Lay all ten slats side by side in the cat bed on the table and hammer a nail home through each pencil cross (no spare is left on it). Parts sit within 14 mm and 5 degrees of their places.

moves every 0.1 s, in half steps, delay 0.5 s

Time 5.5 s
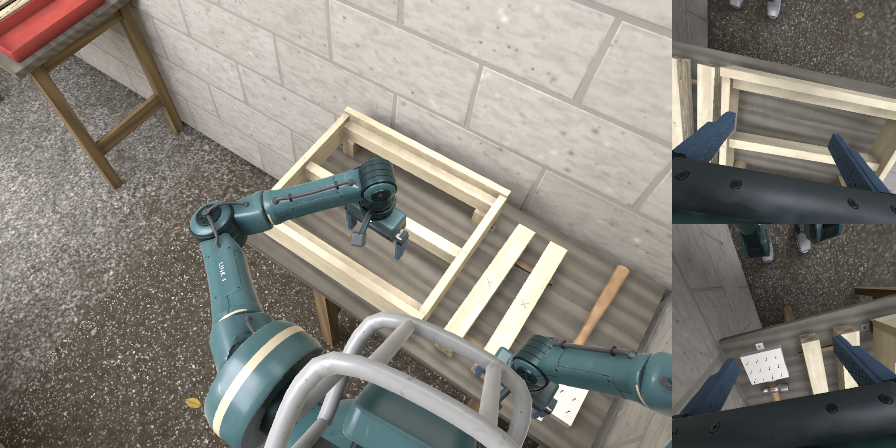C559 R570755306499600500422500562110e597637274 L511739381500600499422500563110e438699368

hold
B500501500
B501503500
B501506500
B502509500
B502511500
B503514501
B504517501
B504520501
B504522500
B505525500
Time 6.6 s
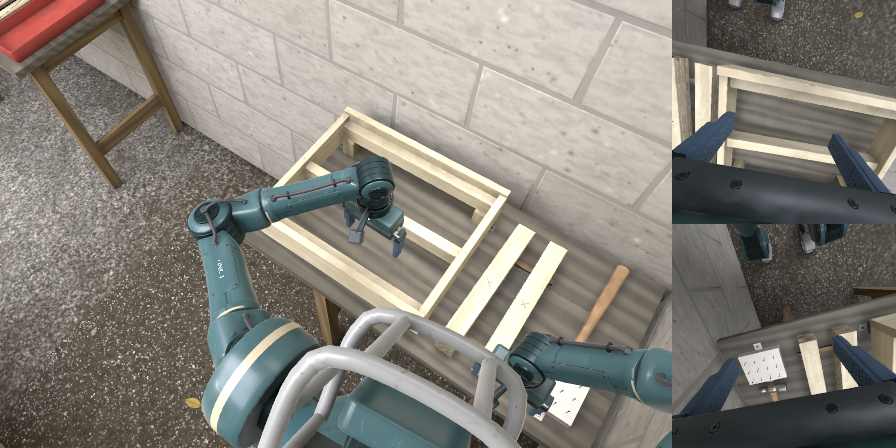C559 R568755309499600500422500562110e595637276 L509739383500600499422500562110e436699371

B506527500
B506529501
B507531501
B507533501
B507534501
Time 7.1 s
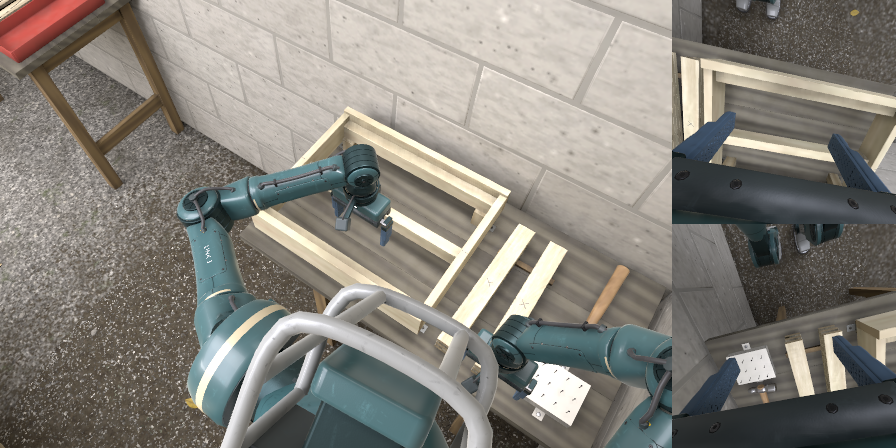C559 R561755317499600500422500562110e587637285 L502739391500600499422500562110e429699379

B507536501
B508537501
B508539501
B508539501
B508540501
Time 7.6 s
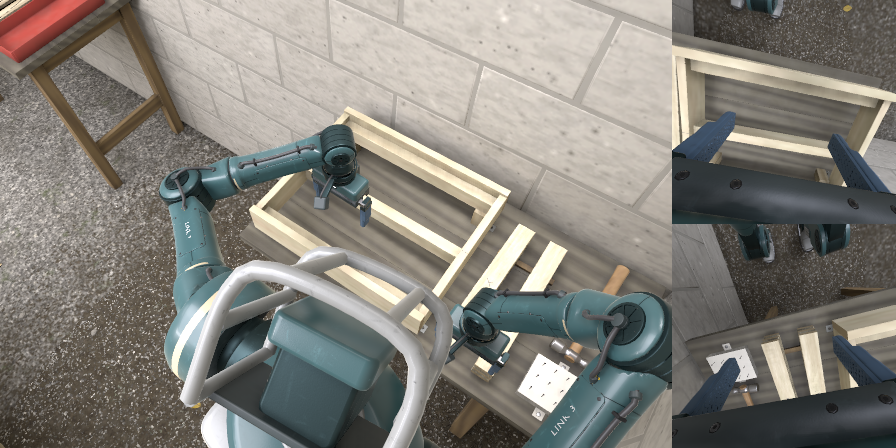C559 R550755330499600500421500562110e576637299 L491739404500600499422500562110e418699392

B509540501
B509541501
B509541501
B508541501
B508540501
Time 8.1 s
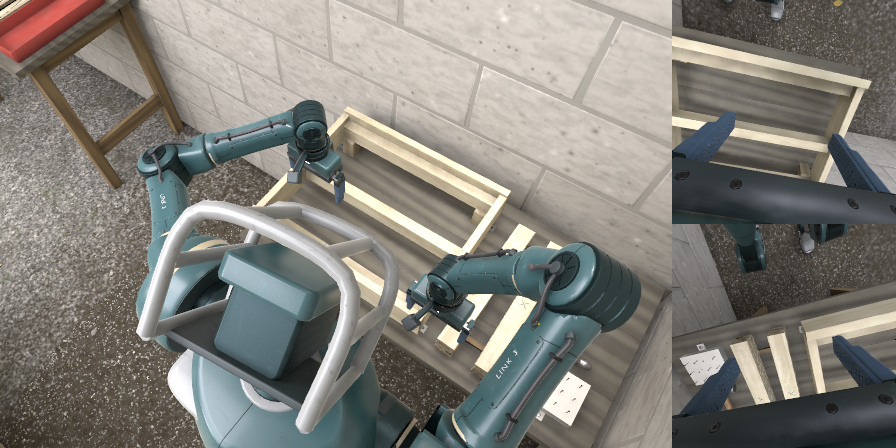C559 R537755346499600500421500562110e563637315 L477739420500600499421500562110e404699408

B508540501
B508539501
B508538501
B508537501
B508536501
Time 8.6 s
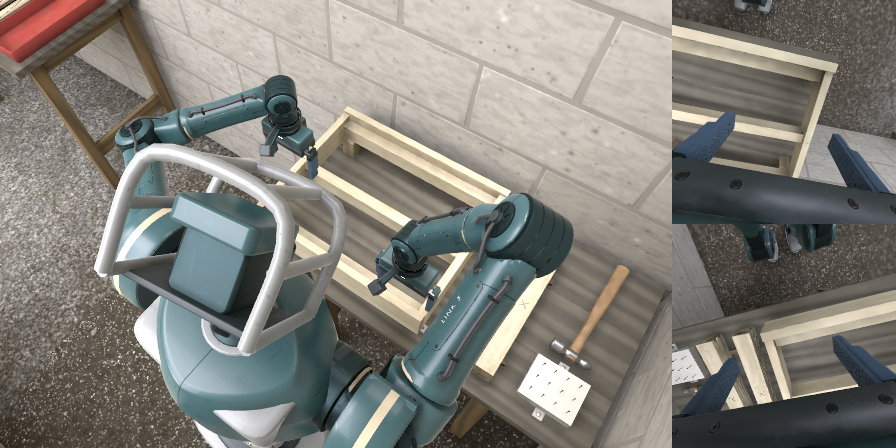C559 R522755363499600500421500561110e549637332 L462739437500600499421500562110e389699424

B507534501
B507532501
B506530501
B506528501
B505526500
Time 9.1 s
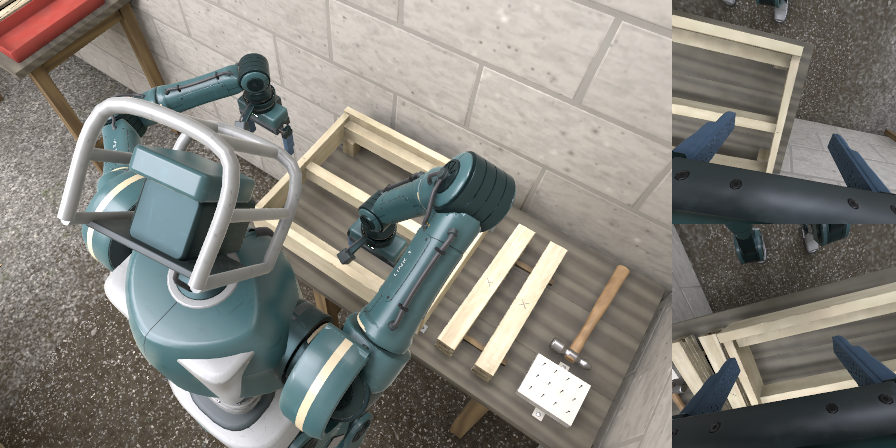C559 R509755379499600500421500561110e535637348 L448739453500600499421500561110e375699440

B505524500
B505522501
B504519501
B503516500
B503514500
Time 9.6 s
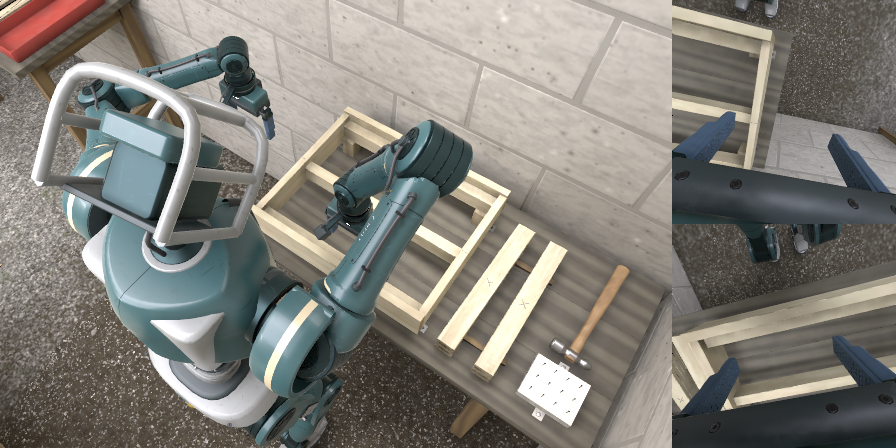C559 R498755392499600500420500561110e525637361 L437739465500600499421500561110e364699452

B502511500
B502508500
B501505500
hold
hold
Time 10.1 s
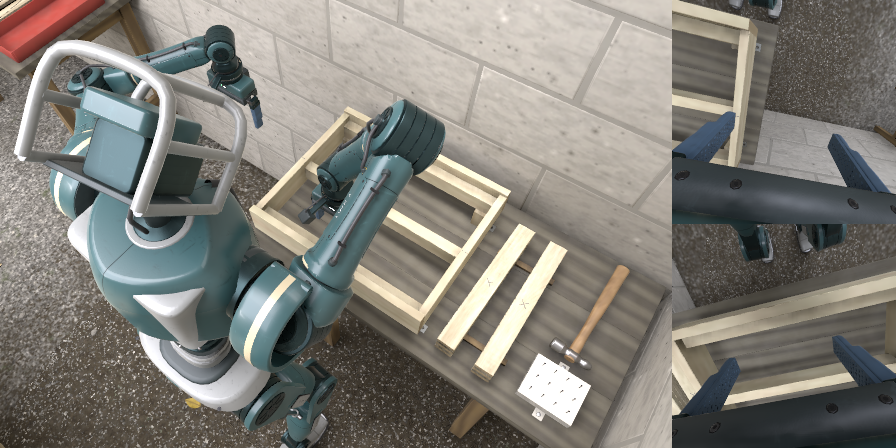C559 R491755400499600500420500561110e518637368 L430739474500600499421500561110e358699459

hold
hold
L502502504501502498500
L508504507505504496500
L516504512509508494500
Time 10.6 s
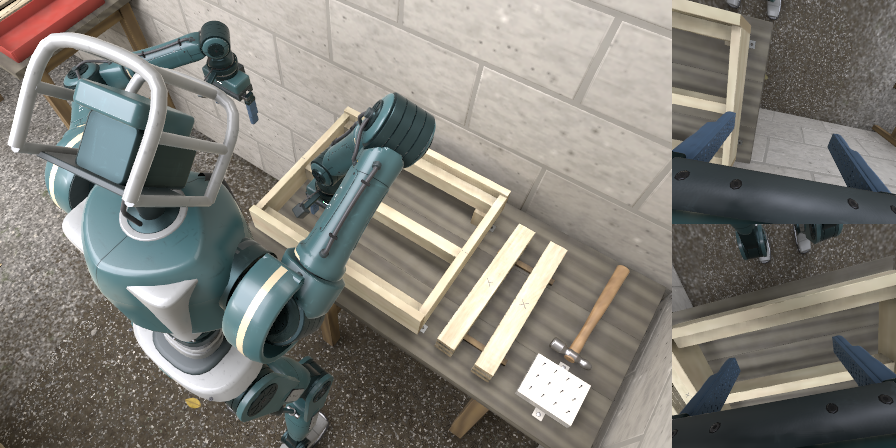C559 R488755402499600500420500561110e516637370 L428739476500600499421500561110e356699461

L522506518512512491500
L528508524516516489500e497496501
L533508530520520486500e497494501
L540504534527526483500e496494500
L546502535532530482500e496494500
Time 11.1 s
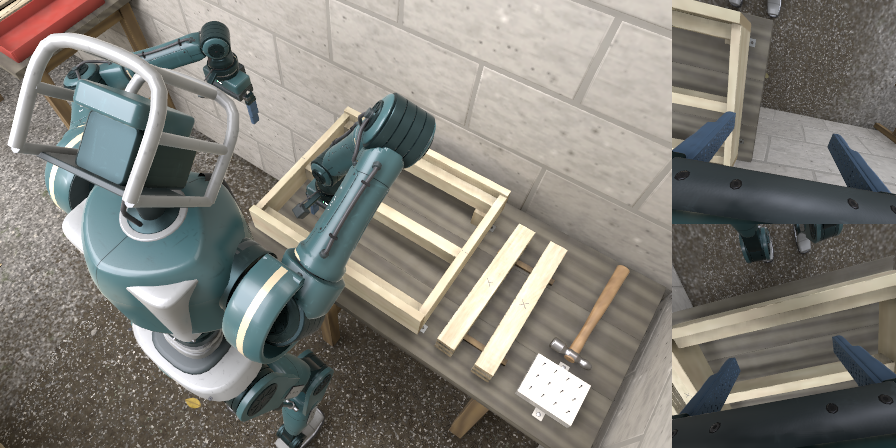C559 R489755402499600500420500561110e516637370 L429739477502600501422500562110e356699461

L552498538535536481500e496496500
L557492537539542482500e500498500
L563486536544546482500e500498500
L567478529550552483500e496496500
L569472521554556484500e496494500
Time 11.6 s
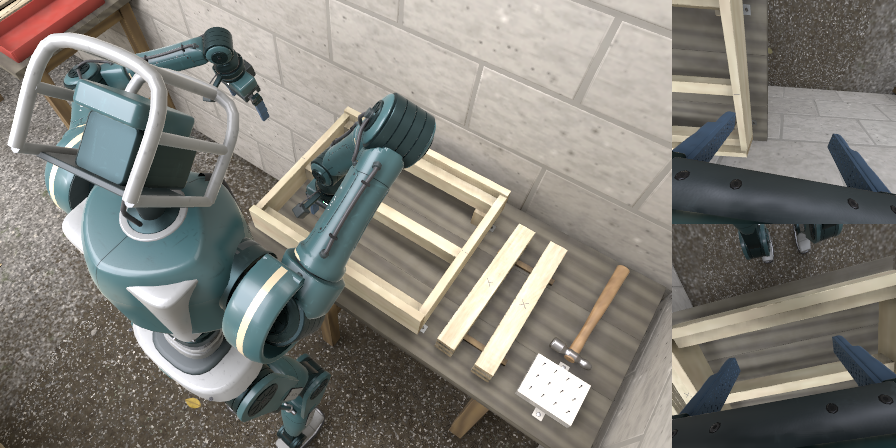C559 R489755402499600500420500561110e516637370 L438741484516597518435497576110e356698461

L574466510559562484500e496494500
L575460496564566487500e496496500
L570450484569568486500e492496498
L555416498577558481500e484490495
L534378518583546475500e475486492
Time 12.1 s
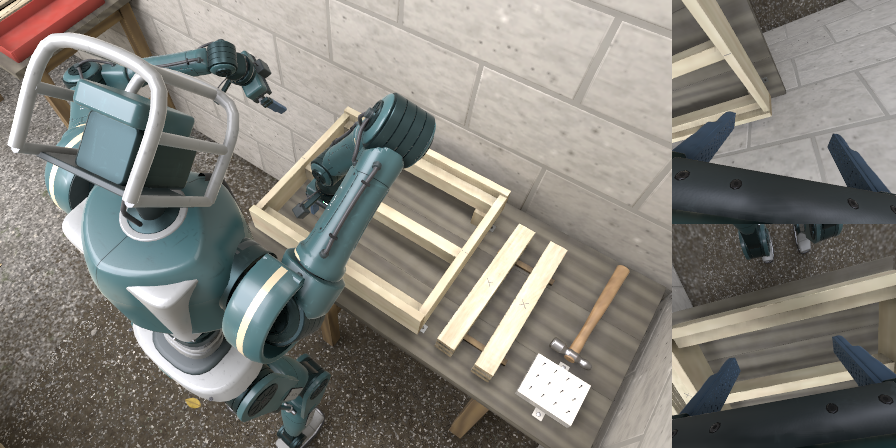C559 R489755402499600500420500561110e516637370 L455738493544580541469471591110e356697462

L515360518587542476500e467478489
L501366498589542481500e466480486
L494384475591544490500e463480484
L487404457590546498500
L478418444587546504500
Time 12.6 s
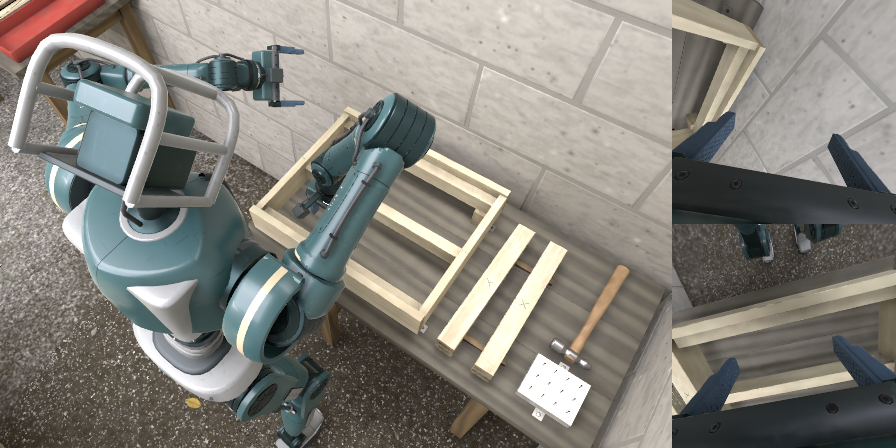C559 R489755402499600500420500561110e516637370 L472722493579542545506422562110e353695461

L470426437576546506500
L461442437565544512500e466480479
L453462443561540519500e467486478
L445490455558534528500e470488477
L439508470554528535500e471484478
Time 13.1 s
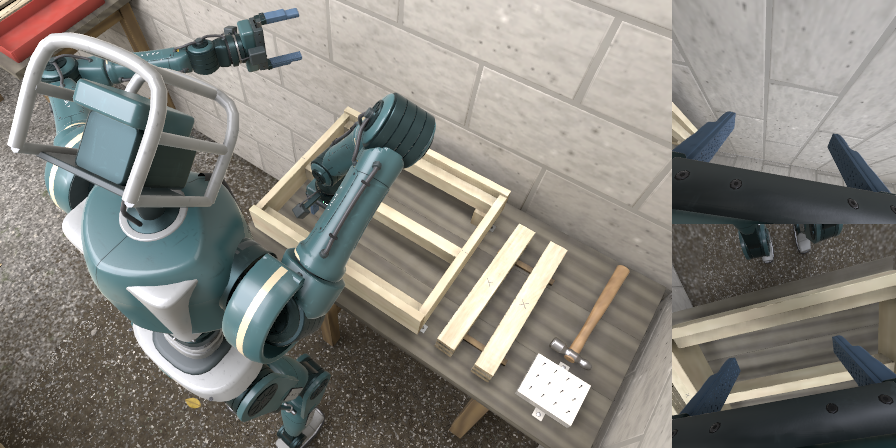C559 R489755402499600500420500561110e516637370 L471691489597501524505402483110e343689457

L432524485549520542500
L427528500544514543500
L422530513540508546500
L417532525536502545500
L416530531531496545500
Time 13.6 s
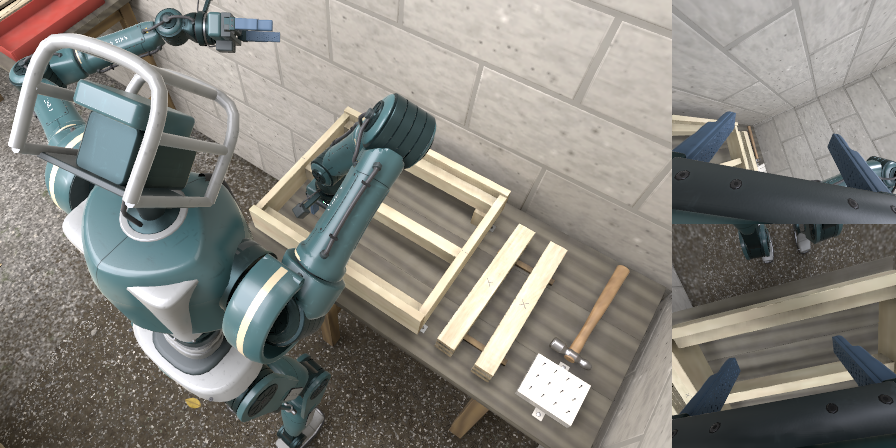C559 R489755402499600500420500561110e516637370 L458681474599513490502429429110e334684451

L416524533526492542500
L419516533523488540500
L422512532519488535500
L428506529516488531500
L438504525512488526500
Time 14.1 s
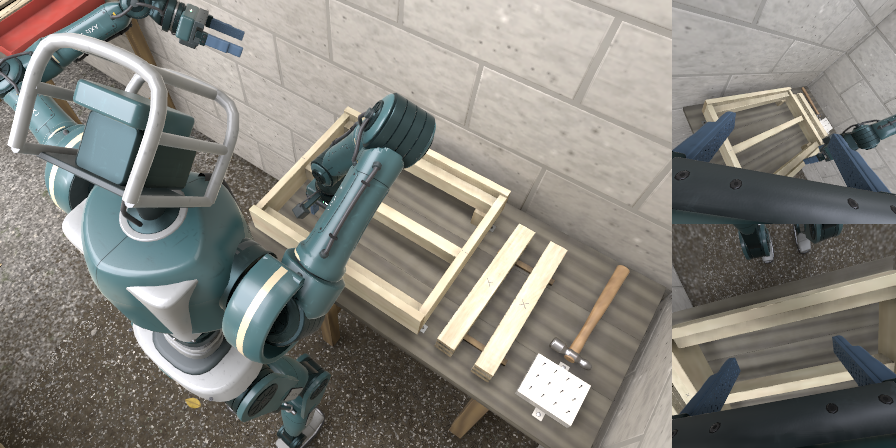C559 R489755402499600500420500561110e516637370 L438689477584554495517465408110e328680445

L450500521510488522500
L460500516507490516500
L473500509505494510500
L485500505
hold
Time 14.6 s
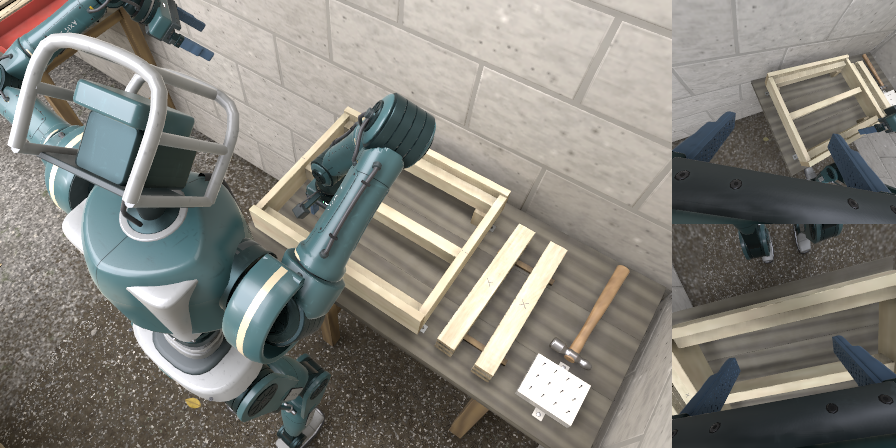C559 R489755402499600500420500561110e516637370 L417692486562577515533491406110e324679441

hold
hold
R499500502
R499498506504496500500
R498498515508492502500
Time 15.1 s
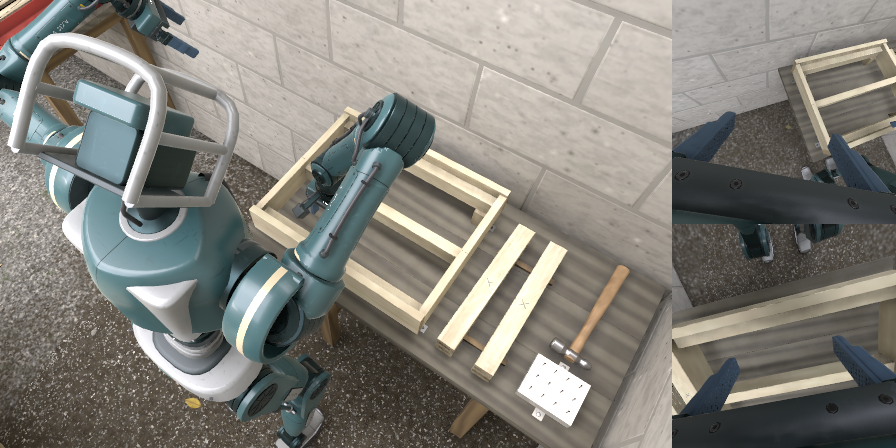C559 R489755402499600500420500561110e516637370 L410692489553582522539500408110e323678439

R496496526512488503500
R494492536517484503500 L500500500
R492488544521478504500
R487484553526474507500
R483478560531468507500e516502489
R479470562534462506500e517502487
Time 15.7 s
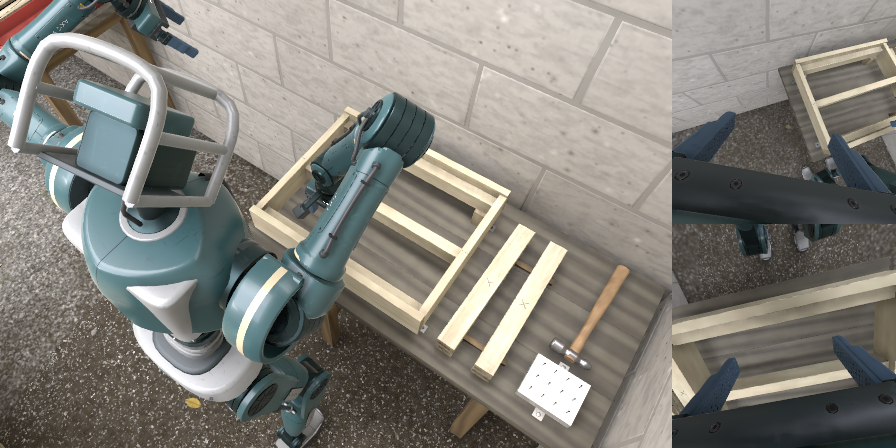C559 R488755404498600503418497558110e517637370 L410692489553582522539500408110e323678440

R473464563535458507500
R466456564540454508500
R461450560542450507500e510498487
R456442553545444504500e508496486
R452434544546440502500
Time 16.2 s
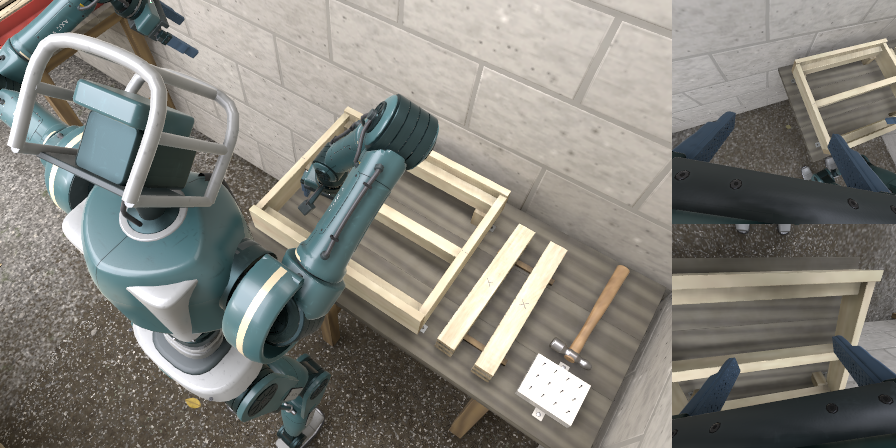C559 R485750418490596525408482534110e519637368 L410692489553582522539500408110e323678439

R448430532547434503500
R447430517548430501500
R448434501546428498500e519502481
R451438484545426495500e519502481
R457446467544424494500e518502478
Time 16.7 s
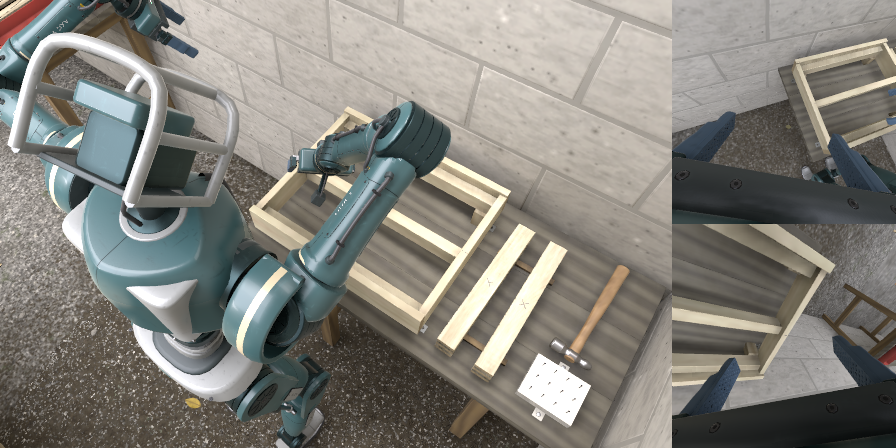C559 R475737433468581549405474480110e522637364 L410692489553582522539500408110e323678439

R467454450541420490500e518502478
R483462440540422484500e517500475
R499470436537422481500e517498473
R517480430535424477500e515498472
R534478436534426474500e524504465
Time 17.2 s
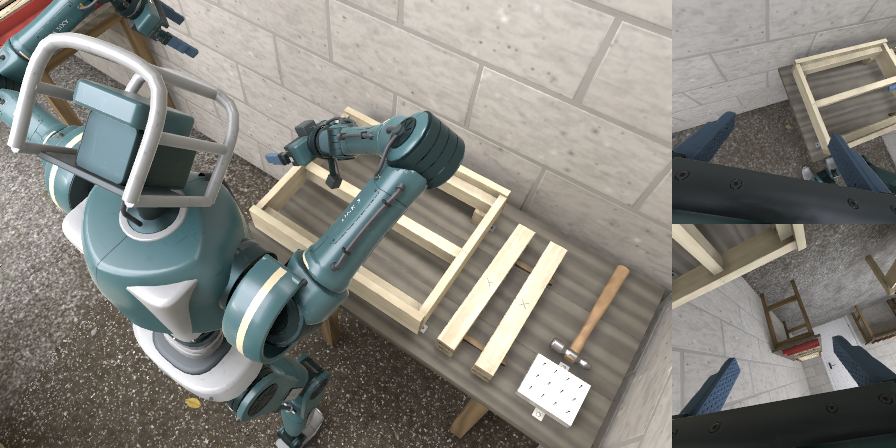C559 R462720434435560547440498420110e526637359 L410692489553582522539500408110e323678439

R553466451536434480500e539520456
R574460463537440481500e548534447
R596464469537448478500e547538442
R612472474532456470500e543538442
R625480475528464466500e538540441
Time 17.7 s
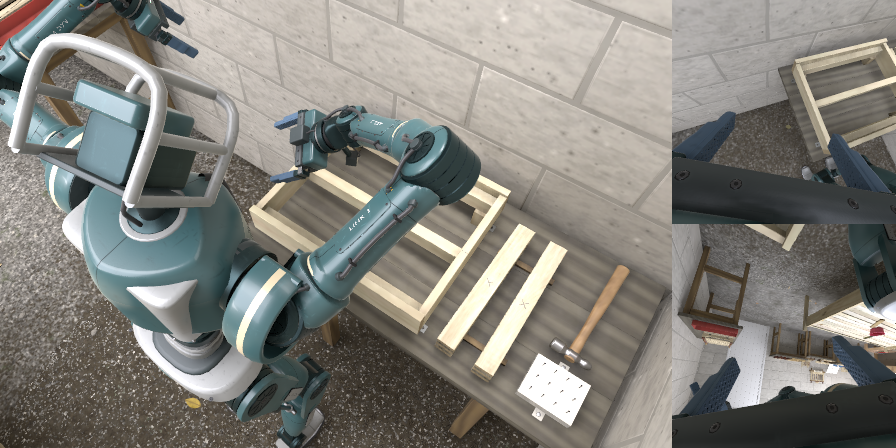C559 R461711418422561515509534406110e531637351 L410692489553582522539500408110e323678440

R637486475524474461500e531538442
R645488473518482459500e526538441
R647488470513490459500e522536445
R643488465508496460500e518532448
R638486458502502462500e514530450
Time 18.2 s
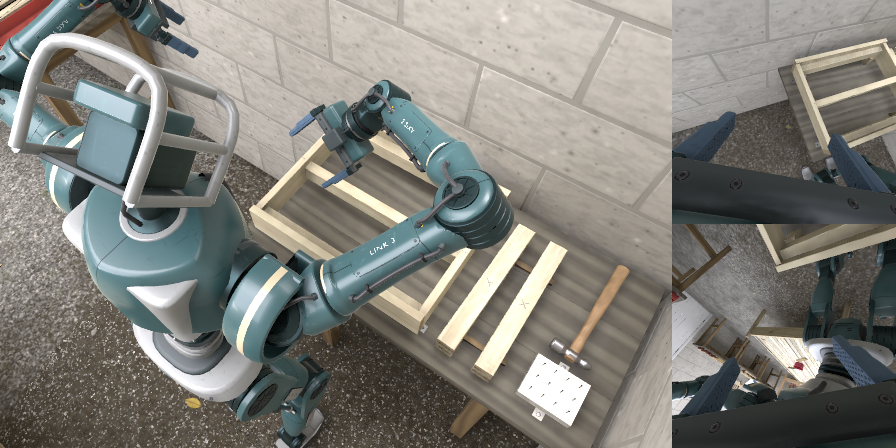C559 R484702409435576501559551438110e542646336 L410692489553582522539500408110e323678439

R630486452500506465500e509528454
R621486447498510468500e506526455
R606486445495512474500e505524461
R592486446493512477500e504520467
R575488450494512480500e501514472
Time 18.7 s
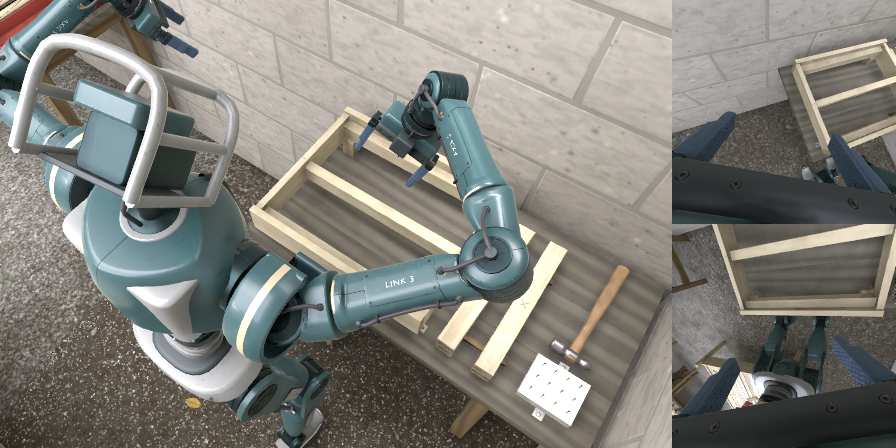C559 R522699400466594505581532452110e548655321 L410692489553582522539500408110e323678439

R562490456494512482500e500514477
R549490462494510487500e500512481
R535494470495508492500e500508488
R520496482496504495500
R510498492498502496500
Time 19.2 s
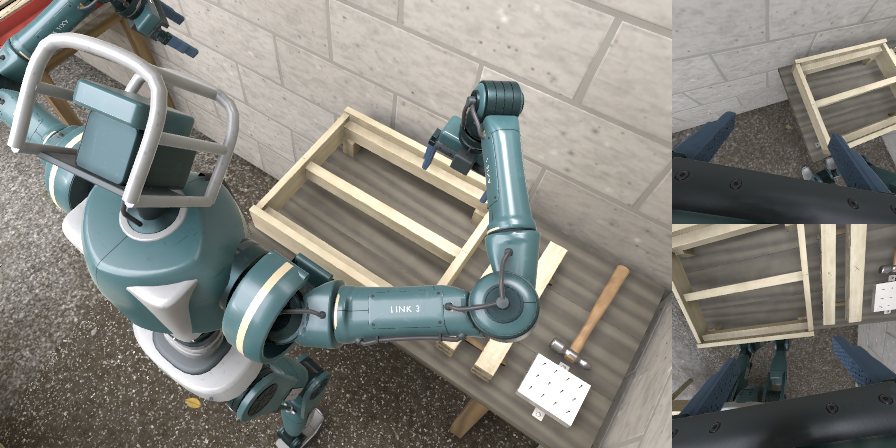C559 R551695385491600504582510443110e549661311 L410692489553582522539500408110e323678439

hold
hold
R500502500
R500508500 L500506500
R498516499e500518500 L500516500e500514500
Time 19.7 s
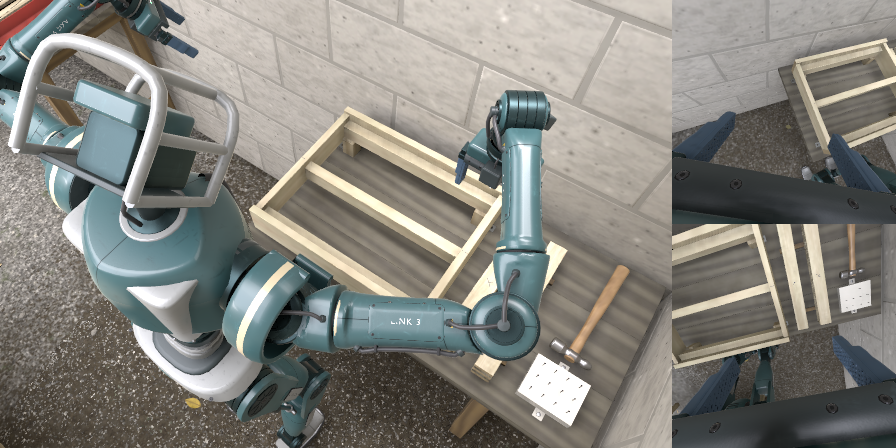C559 R561693377500600500578500437110e549663307 L410692489553582522539500408110e323679440

R500528500e500530500 L500528500e502530501
R500538500e500540500 L500538500e502540501
R499544502e500542500 L500546500e498540499
R500554500e501548498 L500554500e496540495
R500550500e501546498 L500550500e499540497
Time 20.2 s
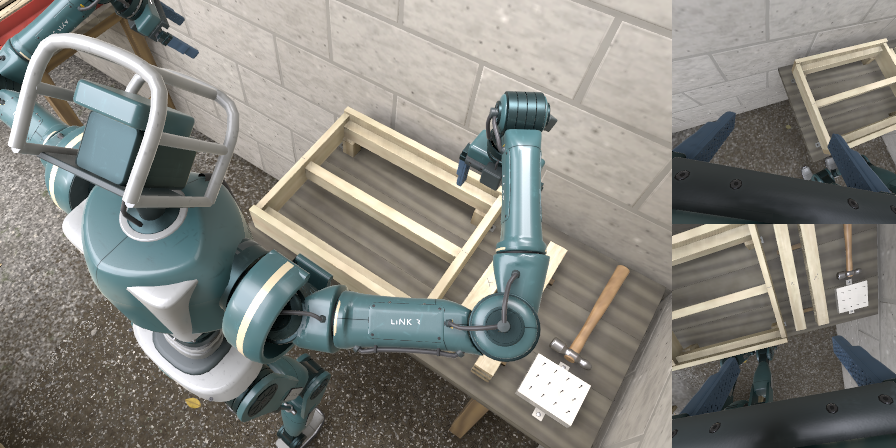C559 R561695377500600500578500437110e549664307 L410694489553582522539500408110e323679439

R500542500e500542500 L500542500e500540500
R500540500e500540500 L500540500e500542500
R500538500e500540500 L498540499e502542501
R500540500e500540500 L500540500e502542501
R500540500e500540500 L500540500e502540501
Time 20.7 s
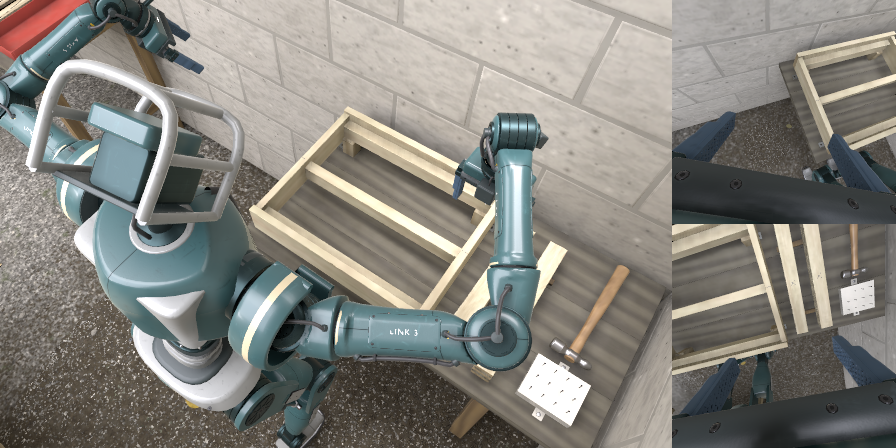C559 R561707377500600500578500437110e549676307 L410706489553582522539500408110e322690439

R500538500e500540500 L500538500e502538501
R500540500e500540500 L500540500e500540500
R500540500e500540500 L500540500e502540501
R500538500e500540500 L500538500e502540501
R500540500e500540500 L500538500e502540501
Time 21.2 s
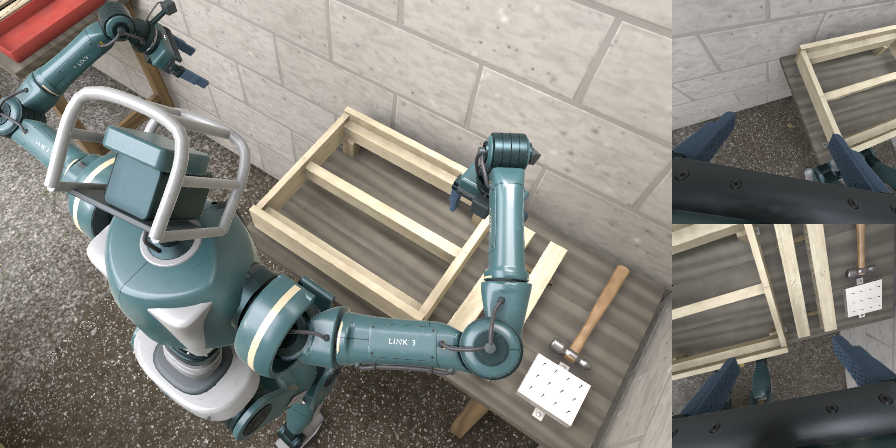C559 R561718377500600500578500437110e549687307 L410717489553582522539500408110e322701439

R500542500e500540500 L500540500e500540500
R500540500e500540500 L500540500e500540500
R500538500e500540500 L500540500e502540501
R500538500e500540500 L500540500e502540501
R500540500e500540500 L500540500e502540501
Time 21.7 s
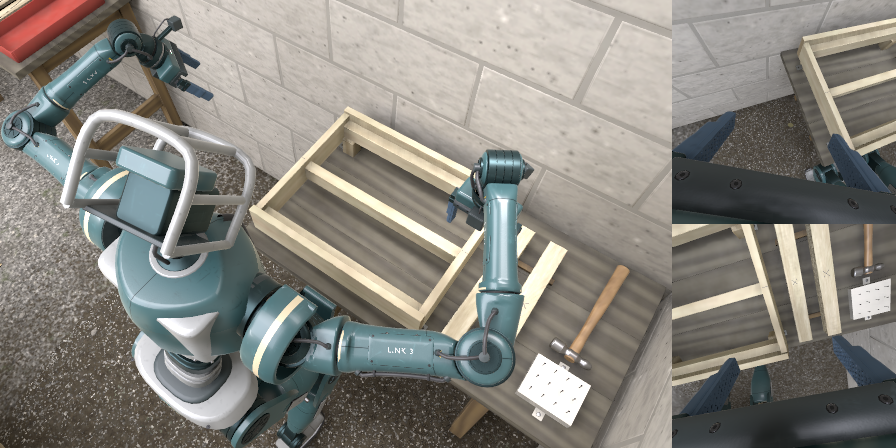C559 R561729377500600500578500437110e549697307 L410727489553582522539500408110e323712439

R500540500e500540500 L500540500e502540501
R500538500e500540500 L500538500e502540501
R500530500e499536502 L500530500e504540505
R500520500e499526502 L500520500e504532505
hold
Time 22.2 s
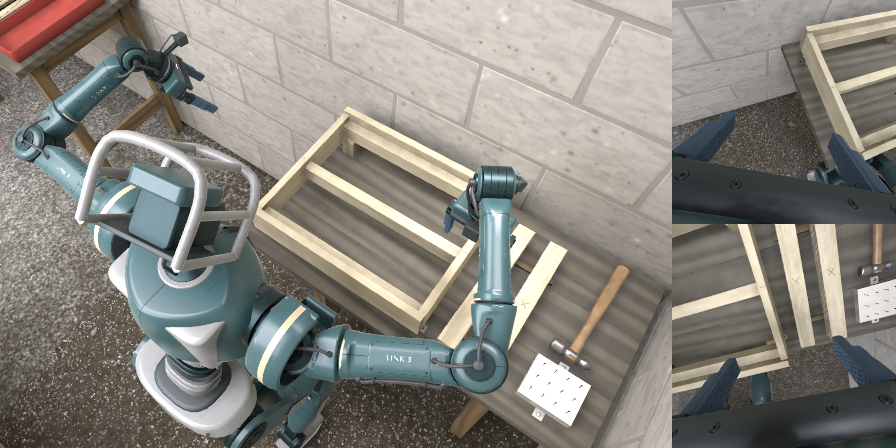C559 R561739377500600500578500437110e549708307 L410738489553582522539500408110e323723439

hold
hold
hold
hold
R516522505500500500460
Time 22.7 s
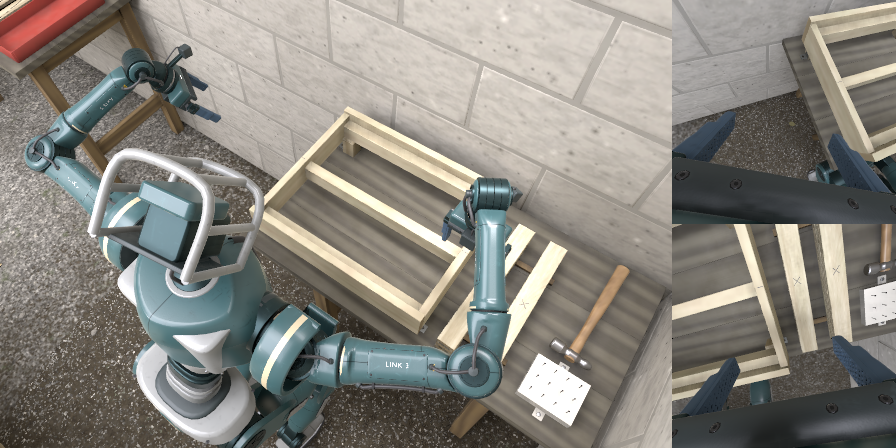C559 R561746377500600500578500437110e549716307 L410745489553582522539500408110e323731440

R534542509500500500460
R549560511500500500460
R557568514502500501465
R561574516
R561576516
R554576514
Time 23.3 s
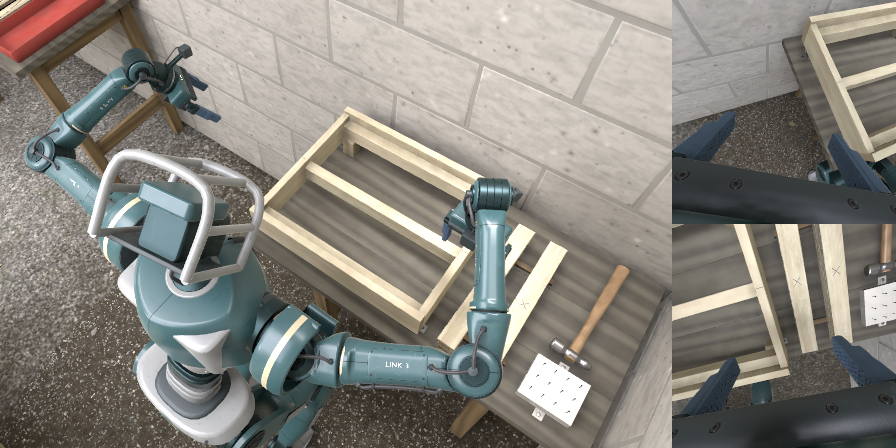C559 R563749378500600500578500437104e549717308 L410745489553582522539500408110e323731439

R547580512
R531588507
R516590505
R507582504
R502564501e500514500
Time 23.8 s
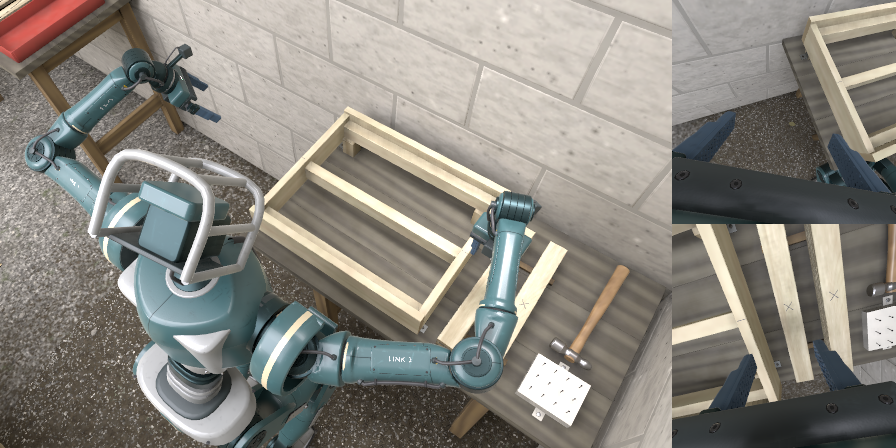C559 R578767381499600500578501437065e551723313 L410745489553582522539500408110e323731440

R500536500
R500512500
hold
hold
R493516503500500500496
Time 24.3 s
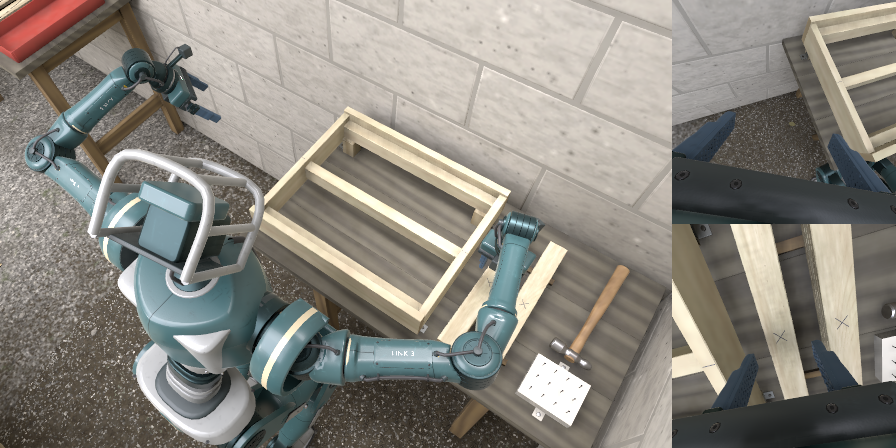C559 R584789383499600500578501437065e552729315 L410745489553582522539500408110e323731440

R488534504
R489540503
R496536500
R500530500
R503524499
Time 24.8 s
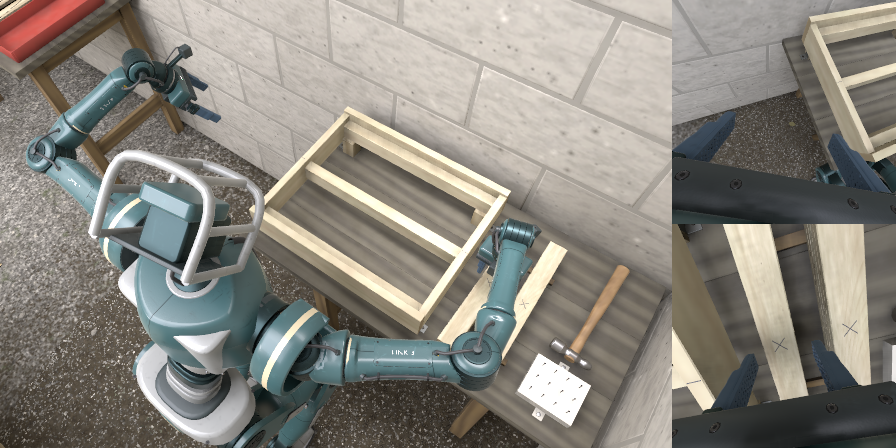C559 R583793383500600500578500437061e552730315 L410745489553582522539500408110e323731440

R501514498
hold
R500500500
R500498500500500500460
R500498500500500500460
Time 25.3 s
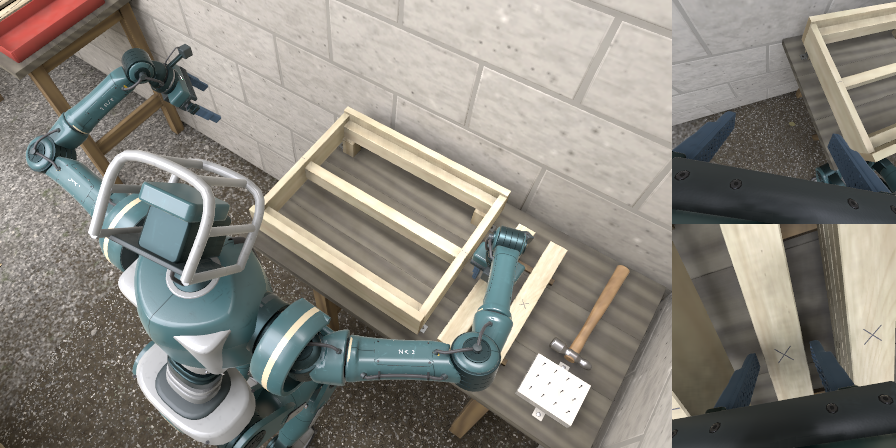C559 R582802383500600500578500437061e552733316 L410745489553582522539500408110e323731440

R499500502500500500460
R500500500500500500460
R500500500500500500490
R500500500500500500490
R500498500500500500490
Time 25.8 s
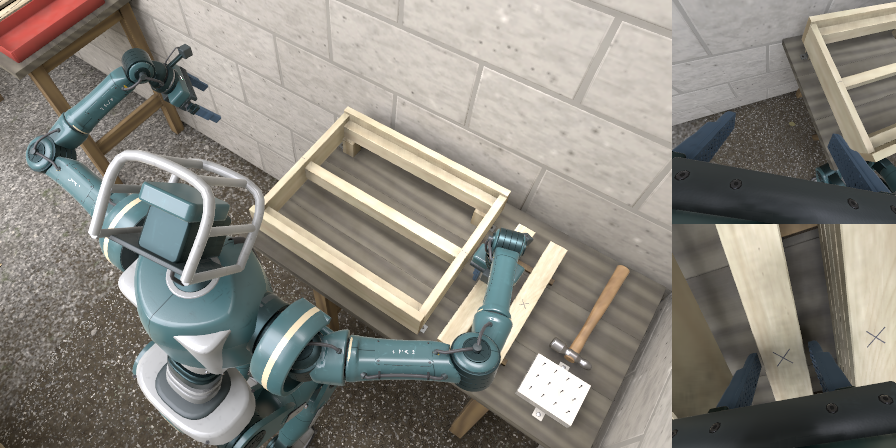C559 R582803383500600500578500437048e552733316 L410745489553582522539500408110e323731440

R500478500
R500454500
R499424502
R495404504
R484400511
R467410524502500501500e498464511
R443440543502498504500
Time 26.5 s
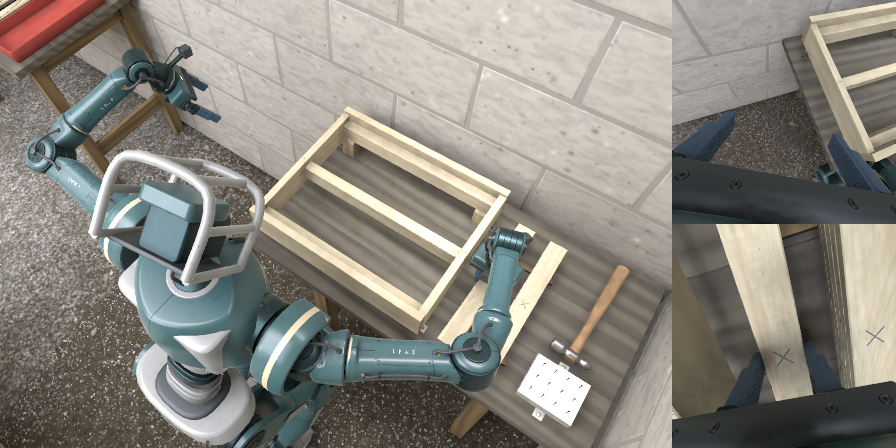C559 R582800383500600500578500437046e552731315 L410745489553582522539500408110e323731440

R425468558504498505500
R416492566506498506500
R415498567506500506500
R414502565506500506500
R414502565504498505500
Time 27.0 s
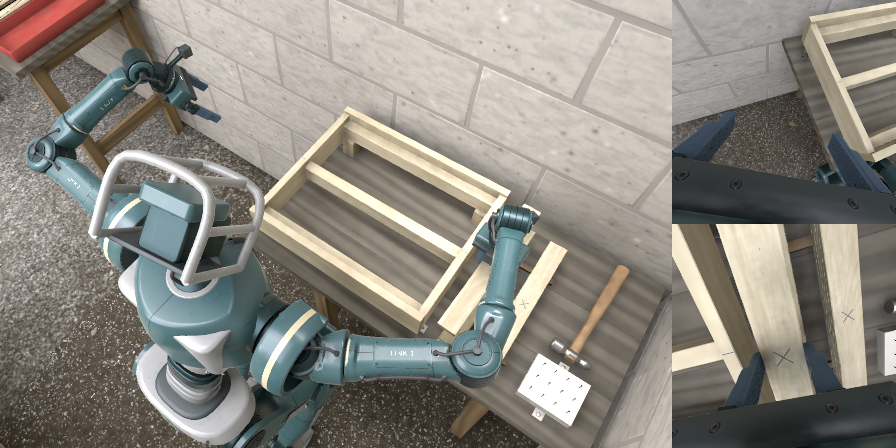C559 R577777387499600501578501437046e551724317 L410744489553582522539500408110e323731440

R413502566504498505500e493490554
R413502566506498506500
R414500565507500504500
R414500565506500506500
R415500567506498506500
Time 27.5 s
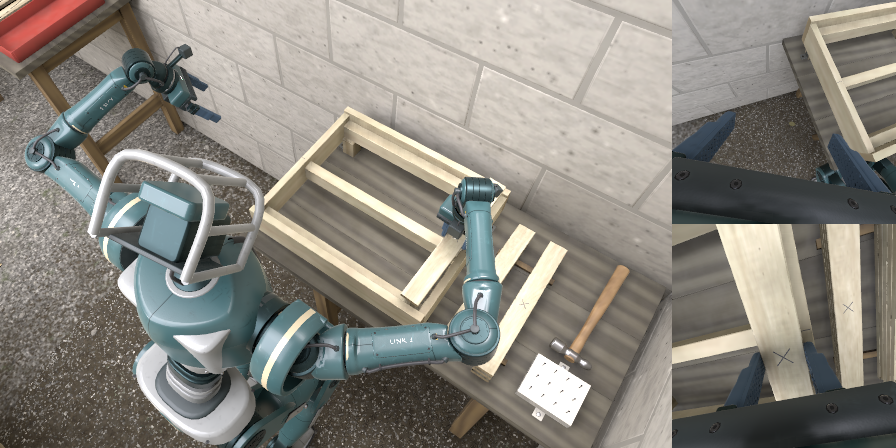C559 R555775404495600505578508438046e551723328 L410745489553582522539500408110e323731439

R416502566506498506500
R414502565
R416500566505500503500
R415500567507498504500e465496570
R413500566506498506500e461494565
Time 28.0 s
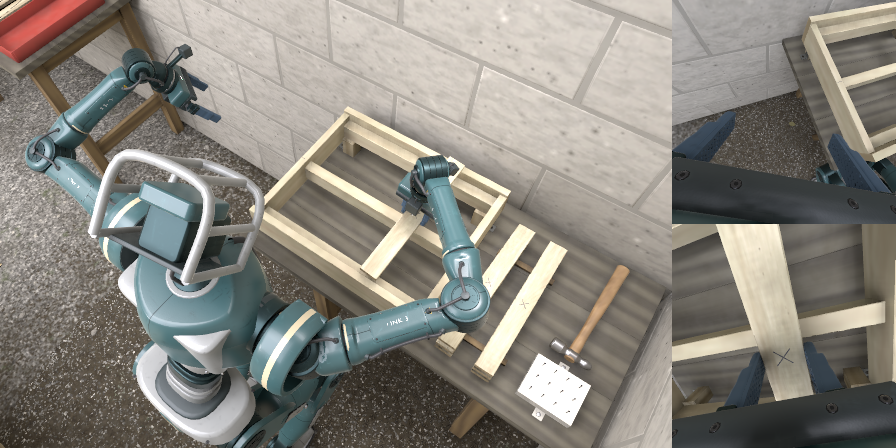C559 R532775422490599510578514439046e548722344 L410745489553582522539500408110e323731440

R414500565506498506500
R414500565506500506500
R415500567507500504500
R415502567507498504500
R418502562507498504500
